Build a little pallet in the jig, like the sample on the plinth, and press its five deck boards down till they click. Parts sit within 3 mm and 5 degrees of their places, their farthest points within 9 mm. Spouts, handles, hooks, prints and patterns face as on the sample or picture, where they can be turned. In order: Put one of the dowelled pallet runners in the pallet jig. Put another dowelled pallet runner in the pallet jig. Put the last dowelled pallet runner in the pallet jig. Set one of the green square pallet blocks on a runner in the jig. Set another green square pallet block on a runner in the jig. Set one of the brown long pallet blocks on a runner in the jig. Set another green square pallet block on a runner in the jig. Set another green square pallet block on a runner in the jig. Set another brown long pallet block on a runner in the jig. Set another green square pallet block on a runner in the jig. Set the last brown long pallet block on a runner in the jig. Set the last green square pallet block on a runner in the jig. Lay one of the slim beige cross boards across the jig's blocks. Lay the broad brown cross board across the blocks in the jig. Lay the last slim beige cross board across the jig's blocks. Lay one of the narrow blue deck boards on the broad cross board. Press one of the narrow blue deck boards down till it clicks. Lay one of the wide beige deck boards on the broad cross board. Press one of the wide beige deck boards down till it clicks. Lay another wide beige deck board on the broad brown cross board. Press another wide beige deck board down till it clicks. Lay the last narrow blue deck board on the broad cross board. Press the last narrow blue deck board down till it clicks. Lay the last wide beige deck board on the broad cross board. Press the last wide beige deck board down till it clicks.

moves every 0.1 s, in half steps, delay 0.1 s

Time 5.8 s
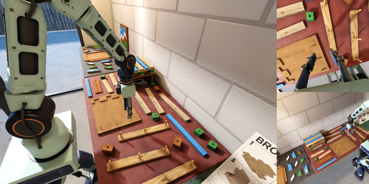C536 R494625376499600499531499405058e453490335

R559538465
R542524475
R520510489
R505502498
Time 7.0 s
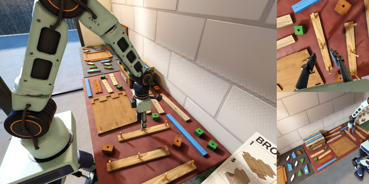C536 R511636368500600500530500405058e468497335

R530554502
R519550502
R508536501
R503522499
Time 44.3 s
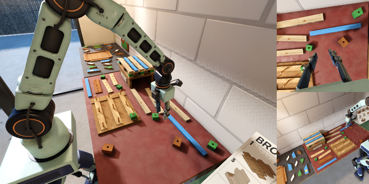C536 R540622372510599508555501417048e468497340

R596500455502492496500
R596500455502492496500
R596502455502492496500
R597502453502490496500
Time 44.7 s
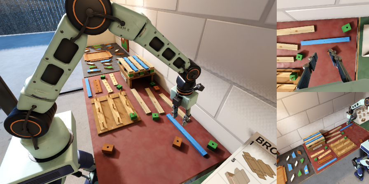C536 R560622362510599509560501420048e480505335

R594500454502490496500
R596500455500492496500
R594504454500492496500
R592512455502492496500
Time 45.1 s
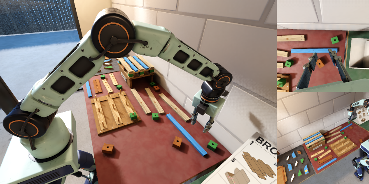C536 R581622352511599510566501425048e493516330

R580536461502492496500
R560562472502492496500
R537566486502494496500
R516554494502496496500
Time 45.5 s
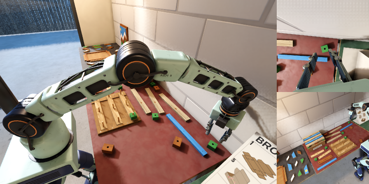C536 R596632344511599512570501429048e504533326

R504530502
hold
R500500500498500499500
hold
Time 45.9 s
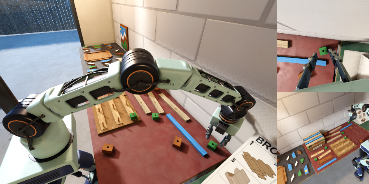C536 R597637343512598513571500430048e507538325

R500504500
R500516500
R501532498
R503546499
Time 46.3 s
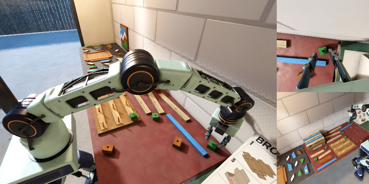C536 R597639343512599512571500430048e507539325

R504550502500502500500
R505538504
R503524503
hold
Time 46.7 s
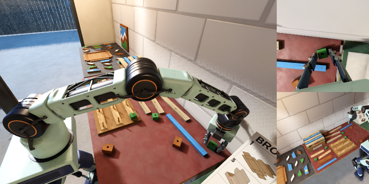C536 R598648344512599512571500429048e509544326

hold
R500500500
R500500500500500500460
R500500500500500500460
R500500500500500500460
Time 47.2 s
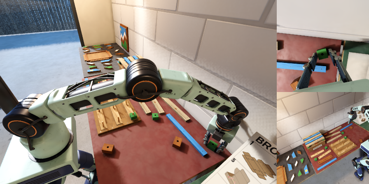C536 R598649344512599512571500429048e510545326

R500500500500500500460
hold
hold
R500496500
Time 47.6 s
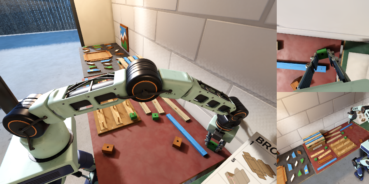C536 R598649344512599512571500429035e510545326

R500476500500498500500
R495450502500494500500
R475424507500486500500
R454416515497476501500
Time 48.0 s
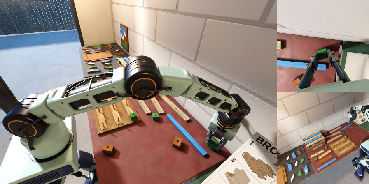C536 R598644344512599512572500431035e508542326

R431426522497472501500
R414448528498472504500
R401466531498472504500
R399478532499472502500
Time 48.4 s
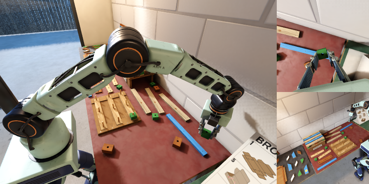C536 R584629348510599513584499446035e499523325

R396488533499472502500
R396494533498472504500
R396500533498472504500
R396502533499472502500
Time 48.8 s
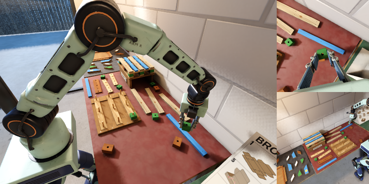C536 R562626355507599514593499464035e486509325

R397500531499472502500
R396498533501472503500
R395500535501472503500
R396500533501472503500
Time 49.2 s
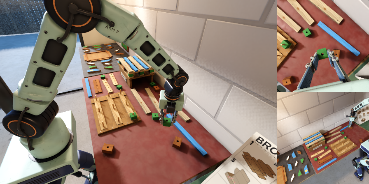C536 R539626363503599514599499485035e475500326

R399500532501472503500
R396500533501472503500
R398500534501474503500
R396500533501472503500
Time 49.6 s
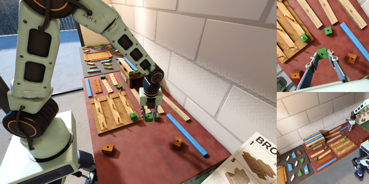C536 R517626370500599515600500506035e465494327

R396500533502472501500
R396502533502472501500
R396504533502472501500
R401508531503474503500
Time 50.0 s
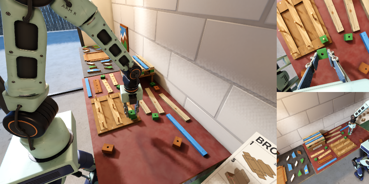C536 R494626378497599515597499526035e455490328

R427516523503482503500
R454522515502490501500
R479516508
hold
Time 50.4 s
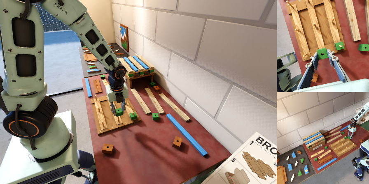C536 R478629383494599516592499540035e452489331

hold
hold
hold
hold
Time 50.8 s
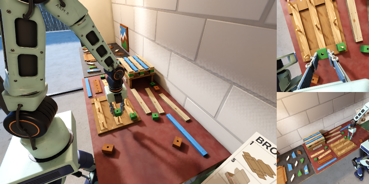C536 R477630383494598516592500540035e452489331

R501512498
R502524496
R502526496
R501522498
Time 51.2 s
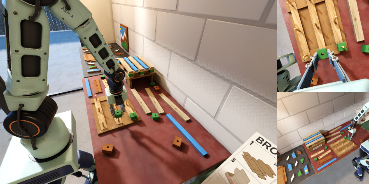C536 R477633383493598516592500540035e455490332

R501526498498502499500
R501532498
R500542500
R501550498
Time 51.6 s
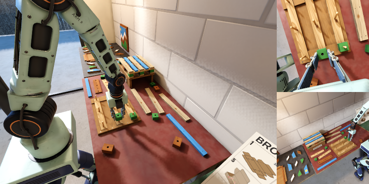C536 R477639383494599516592500539035e460492334

R501546498
R501534498
R501520498
hold
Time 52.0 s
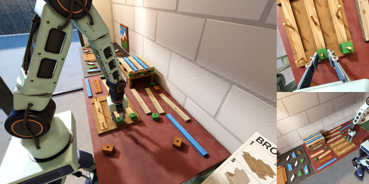C536 R477646383494599516592500539035e467497339

hold
R501506498500500500510
R501500498500500500511
hold
R500496500
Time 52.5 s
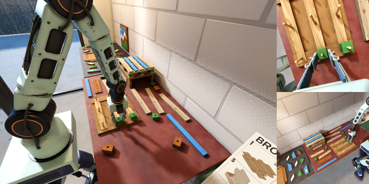C536 R478646383493598516592500539045e467497339

hold
R500494500
R500474500
R503450499498502499500
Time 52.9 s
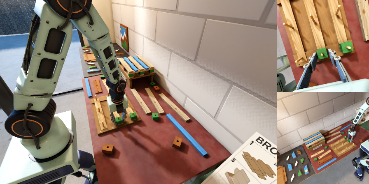C536 R478645383494599516592500539046e466496338

R518430495498510499500
R536422487497518501512
R563442475494524504500
R585468465492528503500
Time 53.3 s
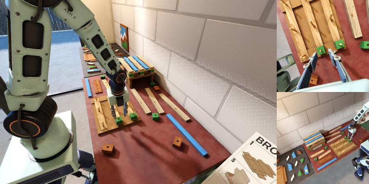C536 R481631381495599515595500533047e455490331

R600490461492528503500
R601498459495528502500
R601500459494528499500
R598500460494530499500
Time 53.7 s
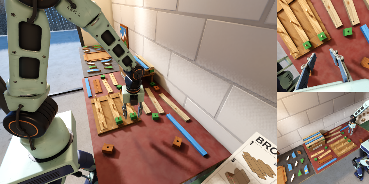C536 R501627373495599511599503512058e459492329

R600502461494530499500
R601502459494528499500
R601500459492528499500
R598500460493528497500
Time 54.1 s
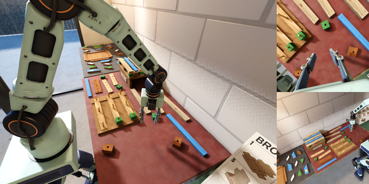C536 R523627364497600507599504490058e470497328

R597500462495528498500
R598504460495528498500
R596518461495528498500
R584534467495528498500
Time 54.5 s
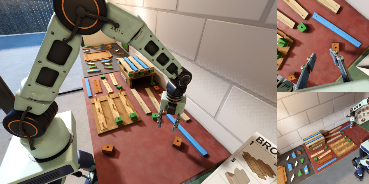C536 R544627355498600503595503469058e480504328

R555546478495524496500
R526546491497516497500
R507528499
R502510501499502497500
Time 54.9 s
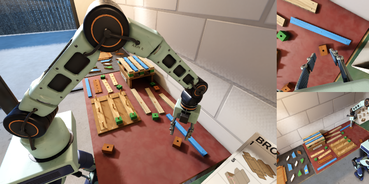C536 R557636350499600500588501453058e490513330

hold
hold
R497518497
R495534496
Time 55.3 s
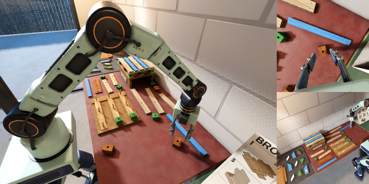C536 R557637350500600500588500453058e490513330

R497548497
R499548497
R500538500
R500524500
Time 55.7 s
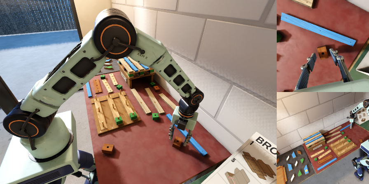C536 R556646349500600500588500453058e494517331

R500510500
hold
hold
R500500500500500500460
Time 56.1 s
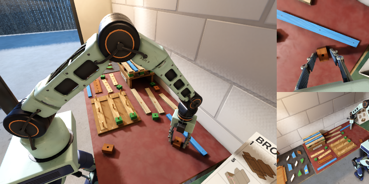C536 R556649349500600500588500453058e495519331

R500500500500500500460
R500500500500500500460
R500500500500500500460
R500500500500500500490
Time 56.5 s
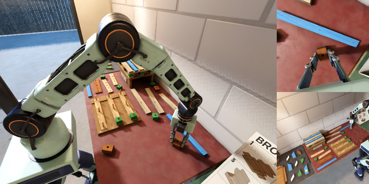C536 R556649349500600500588500453035e495519331

R500500500500500500490
R500496500500500500490
R500474500
R495450502500496500500
